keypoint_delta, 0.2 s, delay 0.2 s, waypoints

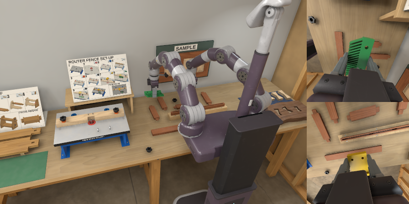R 256 911 1335, -1 100 0, 96 1 26, 53. L 10 910 1320, -1 100 1, -14 -1 99, 57. Base. Camera 1173, 0 60 80, 100 -1 0

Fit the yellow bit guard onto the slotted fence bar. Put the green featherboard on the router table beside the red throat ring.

R499501502511500504492499498 L501501503499500489497499509 B501532500
